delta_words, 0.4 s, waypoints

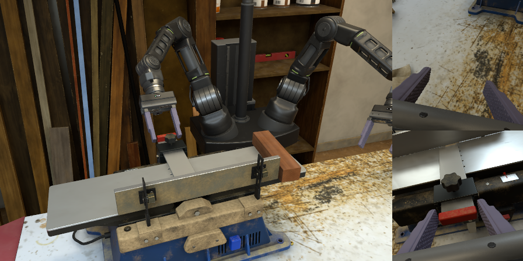R -96 506 890, 26 58 -77, -95 0 -33, 68. L 583 576 929, -49 66 -57, -57 25 78, 91. Camera 730, 0 48 88, 100 1 0

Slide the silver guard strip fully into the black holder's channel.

R down 1 near 1 tipnear 1 cw 1 close 16 L right 1 tipaway 0
